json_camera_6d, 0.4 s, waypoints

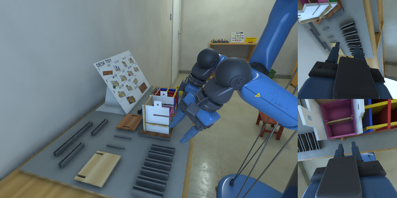R 133 40 696, -34 81 48, 29 -40 87, 28. L 92 99 506, -44 70 57, 51 71 -48, 47. Base. Camera 1267, -4 -91 -42
{"right": {"position": [0.133, 0.040, 0.696], "rotation": [-0.895, -0.435, 0.100, 0.290, -0.398, 0.870], "gripper": 0.028}, "left": {"position": [0.092, 0.099, 0.506], "rotation": [0.741, -0.075, 0.667, 0.507, 0.714, -0.483], "gripper": 0.047}, "base": [0.000, 0.000, 0.000]}

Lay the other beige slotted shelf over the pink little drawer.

{"right": {"position": [0.180, -0.012, 0.744], "rotation": [-0.790, -0.603, -0.112, 0.183, -0.406, 0.895], "gripper": 0.028}, "left": {"position": [-0.011, 0.130, 0.500], "rotation": [0.516, -0.229, 0.826, 0.516, 0.852, -0.086], "gripper": 0.047}, "base": [0.000, 0.000, 0.000]}
